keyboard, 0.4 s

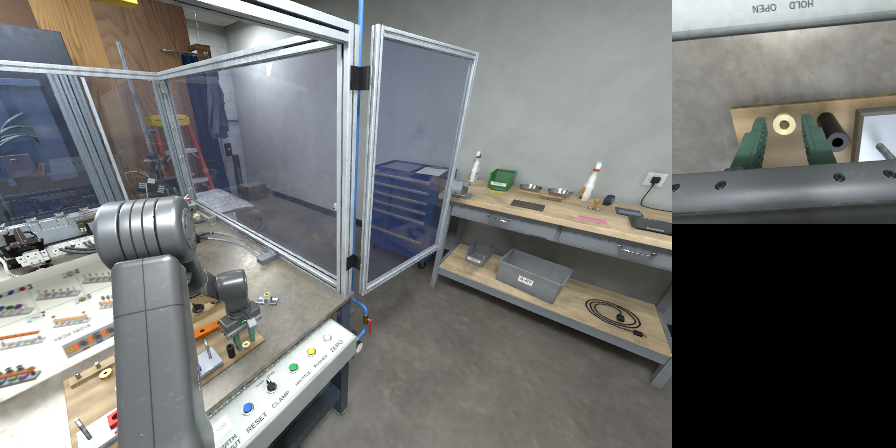R -284 671 564, 0 100 0, -67 0 -74, 34. Base. Camera 707, 0 42 91, 100 0 0

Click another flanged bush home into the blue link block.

> r7 x22
